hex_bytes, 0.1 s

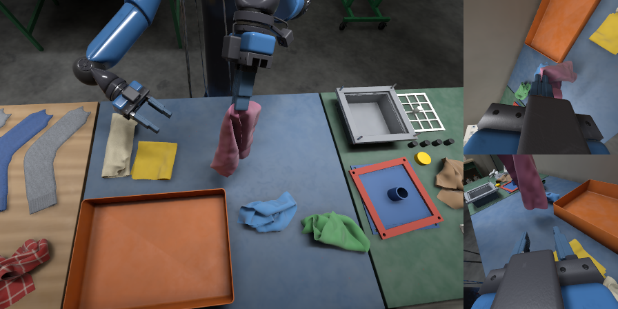R -176 535 325, 81 38 -44, -48 0 -88, 50. L 37 347 258, -10 74 -66, -37 59 72, 3. Base. Camera 704, 5 92 39, 100 -6 0

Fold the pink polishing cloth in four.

800800800800800800770800800800800800800EFA800800800
